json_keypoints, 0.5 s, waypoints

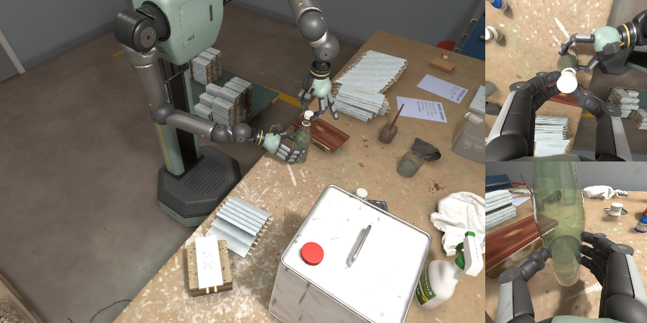R 621 -29 68, 83 50 -27, 52 -86 0, 47, tips 0 -35 144, 23 31 147, 0 30 146, -23 30 146. L 630 -14 248, 0 0 -100, -100 -3 0, 14, tips 0 17 144, 23 -16 146, 0 -14 146, -23 -84 143. Camera 910 -822 938, -37 53 -76, 81 58 1
{"right": {"points": [521.9, -88.2, 100.4, 603.6, 0.0, 67.7, 638.3, -57.6, 67.9], "thumb": [0.0, -34.8, 143.9], "index": [23.0, 30.5, 146.5], "middle": [0.0, 30.1, 146.0], "ring": [-23.0, 29.6, 146.3]}, "left": {"points": [629.9, -13.7, 367.8, 613.6, -14.2, 247.8, 647.2, -13.2, 247.9], "thumb": [0.0, 16.8, 143.6], "index": [23.0, -16.4, 145.8], "middle": [0.0, -14.5, 145.6], "ring": [-23.0, -83.7, 143.3]}}

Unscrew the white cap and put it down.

{"right": {"points": [521.8, -88.3, 100.8, 607.4, -6.6, 68.2, 634.2, -51.1, 68.3], "thumb": [0.0, -7.2, 136.1], "index": [23.0, 12.7, 141.9], "middle": [0.0, 13.2, 141.5], "ring": [-23.0, 12.7, 141.7]}, "left": {"points": [634.4, 57.3, 372.2, 627.7, 53.5, 252.0, 648.0, 54.0, 252.6], "thumb": [0.0, -11.2, 128.6], "index": [23.0, 10.6, 131.8], "middle": [0.0, 7.6, 135.6], "ring": [-23.0, -88.6, 139.7]}}
